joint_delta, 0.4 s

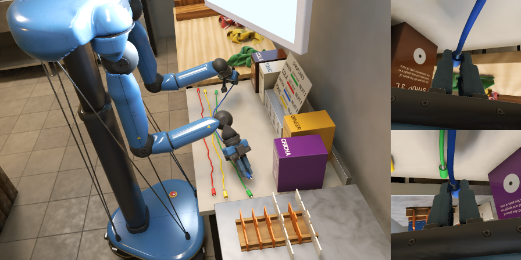R joints -8 -7 108 -36 -88 69, 447 -296 854, 28 -56 -78, 90 44 0, 14. L joints 2 0 102 -32 -77 53, 516 345 864, 37 53 -76, -82 58 0, 14. Torso joints 705. Base. Camera 283 -1187 1838, -1 77 -64, 99 -9 -12

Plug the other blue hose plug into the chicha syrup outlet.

R582456560615650218486 L442487536584556341486 B500500500
